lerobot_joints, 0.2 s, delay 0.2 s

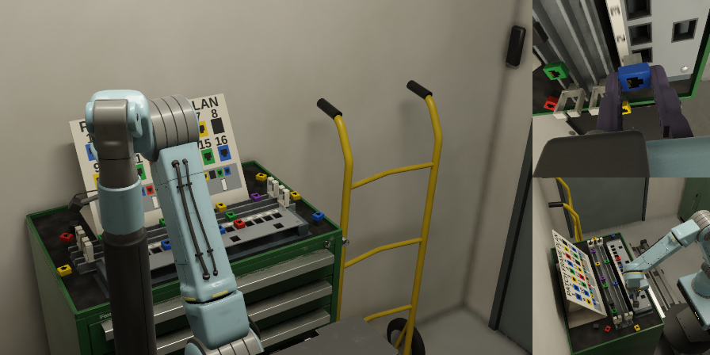R joints -2 23 0 104 -17 62 73, 536 16 99, 0 0 -100, -100 -3 0, 25. Torso joints 543. Base. Camera -705 373 886, 77 -45 -46, -50 -87 1
{"j1.pos": -2.1, "j2.pos": 22.9, "j3.pos": -0.3, "j4.pos": 103.7, "j5.pos": -16.6, "j6.pos": 62.3, "j7.pos": 73.3, "grip.pos": 34, "t1.pos": 543.2, "forward.pos": 0.0, "left.pos": 0.0, "turn_left.pos": 0.0}

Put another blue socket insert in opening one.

{"j1.pos": -3.9, "j2.pos": 23.0, "j3.pos": -0.5, "j4.pos": 107.1, "j5.pos": -15.2, "j6.pos": 58.0, "j7.pos": 77.9, "grip.pos": 0, "t1.pos": 543.2, "forward.pos": 0.0, "left.pos": 0.0, "turn_left.pos": 0.0}
